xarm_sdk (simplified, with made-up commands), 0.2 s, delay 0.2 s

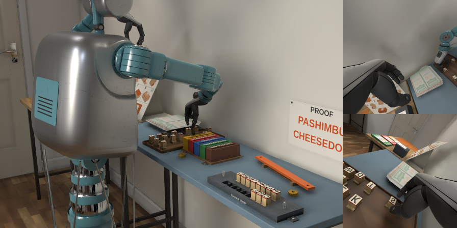R 552 33 64, -17 2 -99, 13 99 0, 15, tips 15 25 125, 15 68 126, 6 43 74. L 412 250 429, 0 0 -100, -100 0 0, 39, tips 15 -19 124, 24 -74 125, 6 -74 125. Base. Camera -729 -1403 589, 61 75 -24, 77 -64 -3
right.set_servo_cartesian([552.2, 32.8, 64.2, 179.9, -9.7, 172.4])
right.set_gripper_position(134)
right.move_thumb(15.2, 25.4, 124.6)
right.move_index(14.7, 67.9, 125.9)
right.move_middle(6.2, 43.1, 74.4)
left.set_servo_cartesian([411.7, 250.0, 429.1, 179.9, 0.0, -90.0])
left.set_gripper_position(349)
left.move_thumb(15.1, -19.5, 124.1)
left.move_index(23.7, -73.9, 125.5)
left.move_middle(5.9, -73.9, 125.3)
base.move(0.0, 0.0, 0.0)

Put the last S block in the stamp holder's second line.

right.set_servo_cartesian([547.7, 40.1, 44.9, 179.9, -9.7, 172.4])
right.set_gripper_position(129)
right.move_thumb(15.4, 24.9, 124.6)
right.move_index(14.6, 67.6, 125.8)
right.move_middle(6.1, 43.2, 74.6)
left.set_servo_cartesian([411.7, 250.1, 429.1, 179.9, 0.0, -90.0])
left.move_thumb(15.2, -19.2, 124.2)
left.move_index(23.8, -73.2, 125.6)
left.move_middle(5.9, -74.1, 125.3)
base.move(-0.1, 0.0, 0.0)
